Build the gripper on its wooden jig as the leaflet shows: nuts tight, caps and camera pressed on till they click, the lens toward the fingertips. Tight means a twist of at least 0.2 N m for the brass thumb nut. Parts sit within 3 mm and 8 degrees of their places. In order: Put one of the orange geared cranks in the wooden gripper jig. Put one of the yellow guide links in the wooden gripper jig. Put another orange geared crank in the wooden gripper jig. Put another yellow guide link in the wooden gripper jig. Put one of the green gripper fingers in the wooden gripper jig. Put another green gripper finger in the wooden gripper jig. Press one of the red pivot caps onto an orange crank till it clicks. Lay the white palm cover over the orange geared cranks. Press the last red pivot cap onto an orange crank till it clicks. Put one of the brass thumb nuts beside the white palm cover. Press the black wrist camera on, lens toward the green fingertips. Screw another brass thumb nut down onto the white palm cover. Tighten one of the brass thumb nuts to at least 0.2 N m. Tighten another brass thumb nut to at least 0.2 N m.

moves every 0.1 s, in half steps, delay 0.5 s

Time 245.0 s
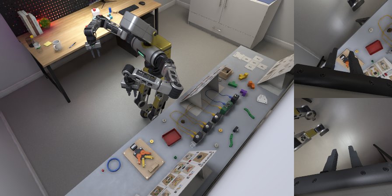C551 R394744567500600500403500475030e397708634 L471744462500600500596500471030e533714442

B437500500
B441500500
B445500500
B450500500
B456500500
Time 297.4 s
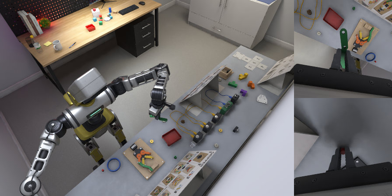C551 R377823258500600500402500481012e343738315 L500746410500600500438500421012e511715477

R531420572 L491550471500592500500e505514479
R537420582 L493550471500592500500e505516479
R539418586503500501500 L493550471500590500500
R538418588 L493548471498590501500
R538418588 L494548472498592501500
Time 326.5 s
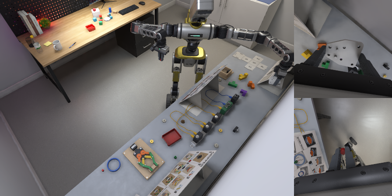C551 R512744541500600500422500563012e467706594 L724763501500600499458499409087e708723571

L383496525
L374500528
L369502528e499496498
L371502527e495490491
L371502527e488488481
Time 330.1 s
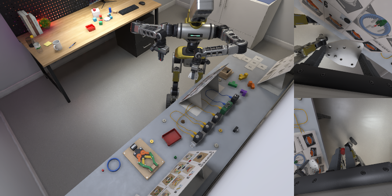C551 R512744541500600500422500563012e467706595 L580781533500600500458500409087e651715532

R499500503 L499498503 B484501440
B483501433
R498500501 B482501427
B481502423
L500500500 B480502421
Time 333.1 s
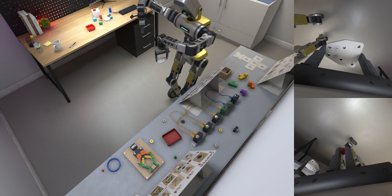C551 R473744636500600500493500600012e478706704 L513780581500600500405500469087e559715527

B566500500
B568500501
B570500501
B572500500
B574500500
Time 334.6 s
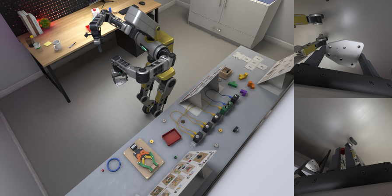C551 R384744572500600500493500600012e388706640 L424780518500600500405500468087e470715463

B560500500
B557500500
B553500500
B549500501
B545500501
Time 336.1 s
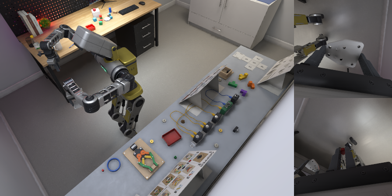C551 R315744523500600500493500600012e323706592 L355781468500600500405500468087e404715416

B504500516
B506500523
R499500498 B508500530
B509500537
B510501543
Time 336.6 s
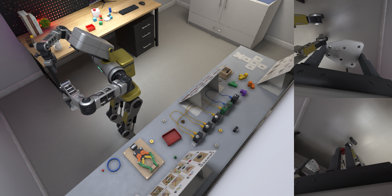C551 R313744520500600500492500600012e320706590 L354780466500600500406500467087e403715414

L502500499 B511501549
R501500497 B513501555
B514500560
L499500498 B515501565
B516501569
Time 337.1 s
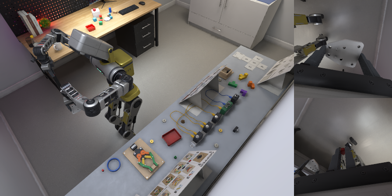C551 R311744504500600500480500598012e309706574 L358780455500600500410500456087e413715409

B517501573
B517501576
B518501579
B519502581
L502500499 B519502583
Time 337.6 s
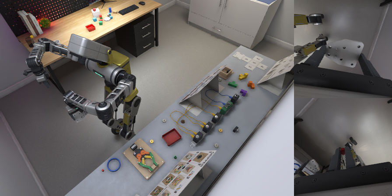C551 R313744472500600500458500591012e295706540 L370780436500600500423500436087e434715404

R502500499 B519502584
B519501585
B519501585
B519501584
B519502582
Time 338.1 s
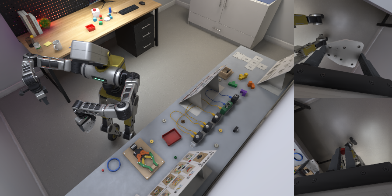C551 R326744434500600500433500574012e289706493 L391780416500600500445500416087e462715405

B519502580
B518501578
B517501575
B516501572
B516501568
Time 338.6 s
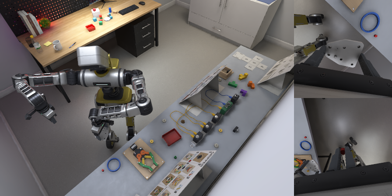C551 R351744399500600500413500549012e297706444 L419780403500600500474500403087e490715415

B515501563
B513501557
R498500501 L498500501 B512500552
B511500547
B509500541
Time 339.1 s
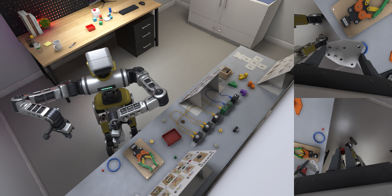C551 R382744377500600500403500523012e318706405 L446780399500600500502500400087e511715430

B508500534
B506500527
R498500501 B505500521
L499500498 B503500514
R498498501 B502500507
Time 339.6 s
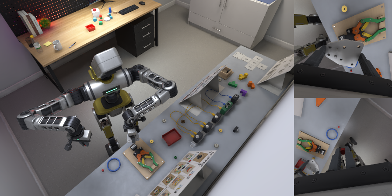C551 R403744367500600500400500506012e337706382 L463781401500600500519500402087e522715443

L497498499
hold
hold
hold
L499502498500508500500
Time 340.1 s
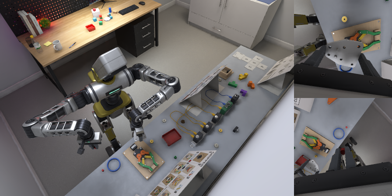C551 R414744364500600500400500497012e345706375 L471781402500600500527500404087e525715448

L500506496500520500500
L499514492500538500500
L500518489500554500500
L501524485500568500500
L500526483500578500500
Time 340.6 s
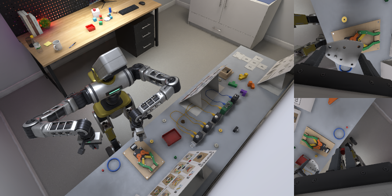C551 R414744364500600500400500498012e345706375 L470780402500600500525500403087e525715448

L499528481500584500500e491520486
L499528481500586500500e491516488
L499528481498586501500e491520488
L500530483500586500500e492518490
L500530483500586500500
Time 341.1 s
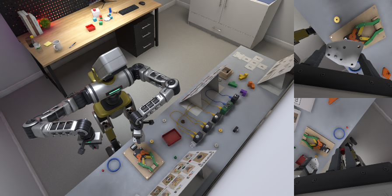C551 R414744364500600500400500498012e345706375 L470785399500600500480500402087e524720446

L500528483500586500500
L499526481498584501500
L499528481498584501500
L499528481500586500500e487514488
L500528483499586498500e487512488
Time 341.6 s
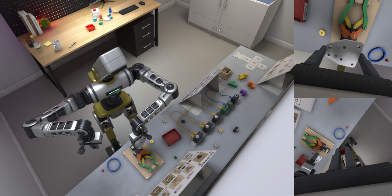C551 R414744364500600500400500498012e345706375 L470793394500600500416500446087e522726443

L500526483499582498500e488512490
L501528485500576500500e488514490
L500528487500560500500
L499532492498544501500
L500538496498524501500
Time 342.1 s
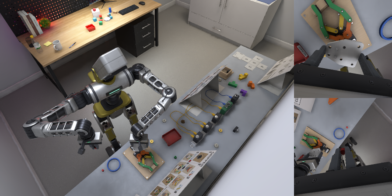C551 R414744364500600500400500497012e345706375 L470801389500600500405500530087e519731440

L501540497500510500500
L499532498
L500520500
L500510500
hold
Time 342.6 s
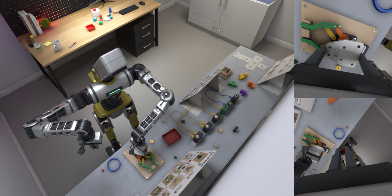C551 R414744364500600500400500498012e345706375 L470809386500600500430500571087e516736438

hold
hold
hold
L501502502
L501506502
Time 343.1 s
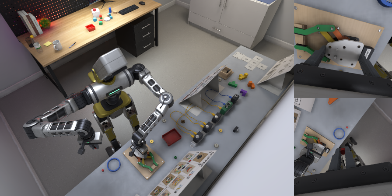C551 R414744364500600500400500497012e345706375 L470815386500600500431500573087e515739438

L501510502
L500512500
L500512500
L500514500
L500512500
L500512500
L500512500
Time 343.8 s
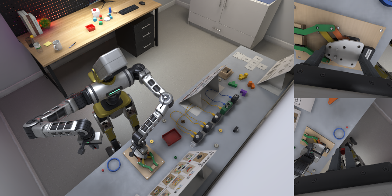C551 R414744364500600500400500498012e345706375 L470817386499600500431500573087e515740438

L501510502
L501508502
hold
hold
L501500502500500500510
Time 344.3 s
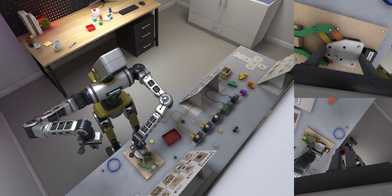C551 R414744364500600500400500498012e345706375 L470820386500600500431500573087e515742438

L501500502500500500508
hold
hold
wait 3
R506506500 L499494498
R516516503500498500500 L499484498
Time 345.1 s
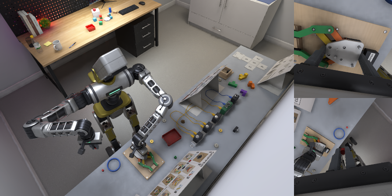C551 R414744364500600500400500498012e345706375 L470821386500600500431500573095e515742438

R534536504500496500500 L500464500
R553558506500494500500 L503444501e510462503
R571576507500492500500 L509432507
R583588509499490498500 L520430518
R587594510499490498500 L535430532
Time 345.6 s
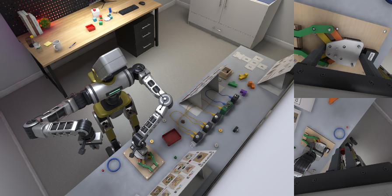C551 R417747365500600500400500496012e346706375 L470819386500600500431500573095e515742438

R590596511499490498500e589518475 L549430544
R590596511499490498500 L557428555
R590596511499490498500 L564424561
R589596509499490498500 L566420563
R588592507499492498500 L569420564e547460585
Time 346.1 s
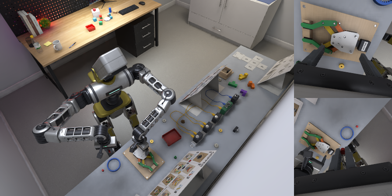C551 R434766367499600500401499489012e363709367 L474802390500600499431500573095e522731442

R576584508499492498500 L569422564e539462588
R560574507499494496500 L567422564e531466587
R540564504499496496500 L566420563
R520556501499498498500 L566420563
R508544499 L569420564
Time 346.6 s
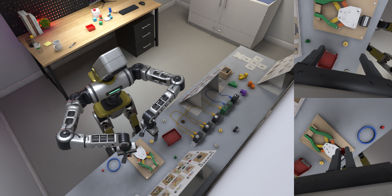C551 R460794369499600500402499480012e389719364 L493779407500600499431501573095e536720462

R502530499 L569420564
R500516500 L563426560
L553436550
L542452538
L528468524e496488523
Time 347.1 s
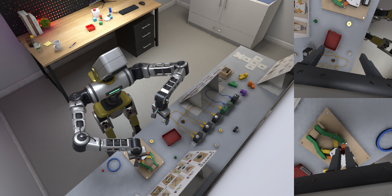C551 R468809370500600500403500477012e400729366 L509760423500600499431501573095e543714487

L515484511e497492510
L504494505502500499500e499496503
hold
hold
R500502500
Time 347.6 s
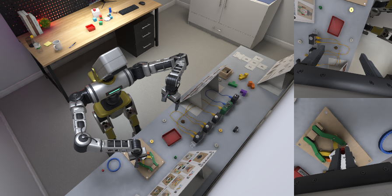C551 R468811370501600499403500477012e400730366 L522745435500600499431500573095e543712501

R499506498
R499510498
R499512498
R499512498
R501512497
R501510497
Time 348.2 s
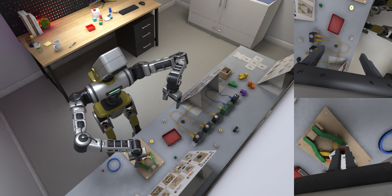C551 R468811370501600500403500477012e400730366 L523744435500600500431500573095e543712501

R499510498
R499508498
R499506498501500502500
R500504500
R500508500
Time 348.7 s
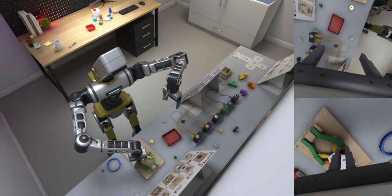C551 R468814370500600500403500477012e401732366 L523744435500600500431500573095e543712501

R500510500
R500512500
R500512500
R499510498
hold
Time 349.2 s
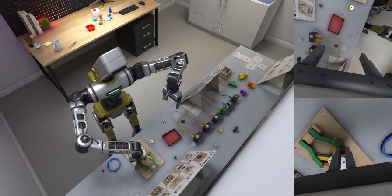C551 R468816369500600500403500477012e401733366 L523744435500600500431500573095e543712501

hold
R500506500
R500510500
R500514500
R500518500
